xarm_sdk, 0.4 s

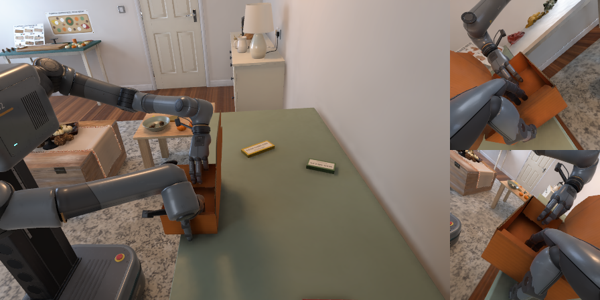R 625 -152 797, 0 4 -100, 0 100 4, 72, tips 17 2 123, 27 90 125, 6 90 124, -13 40 66. L 620 55 832, 1 -2 -100, -2 100 -2, 55, tips 18 -21 123, 28 -91 125, 6 -93 125, -13 -41 64. Base. Camera 792 -710 1406, -8 84 -53, 100 6 -6
right.set_servo_cartesian([624.7, -151.9, 796.9, 177.9, 0.1, -179.8])
right.set_gripper_position(634)
right.move_thumb(16.8, 2.1, 123.4)
right.move_index(27.5, 90.0, 125.2)
right.move_middle(5.6, 90.3, 124.0)
right.move_ring(-13.1, 40.5, 65.7)
left.set_servo_cartesian([620.3, 55.0, 831.5, -178.7, 0.4, -178.8])
left.set_gripper_position(485)
left.move_thumb(17.5, -20.7, 123.3)
left.move_index(27.6, -91.2, 125.0)
left.move_middle(5.6, -92.8, 124.6)
left.move_ring(-13.2, -40.6, 63.8)
base.move(0.0, 0.0, 0.0)

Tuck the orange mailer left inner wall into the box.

right.set_servo_cartesian([623.5, -153.2, 783.9, 179.3, -0.4, -179.7])
right.set_gripper_position(626)
right.move_thumb(16.8, 2.8, 124.0)
right.move_index(27.5, 89.9, 125.4)
right.move_middle(5.6, 88.8, 124.6)
right.move_ring(-13.2, 40.0, 65.1)
left.set_servo_cartesian([618.8, 59.8, 827.8, -183.7, 0.4, -178.8])
left.set_gripper_position(417)
left.move_thumb(17.5, -22.7, 123.3)
left.move_index(27.5, -84.1, 124.6)
left.move_middle(5.6, -90.8, 124.6)
left.move_ring(-13.1, -40.6, 64.6)
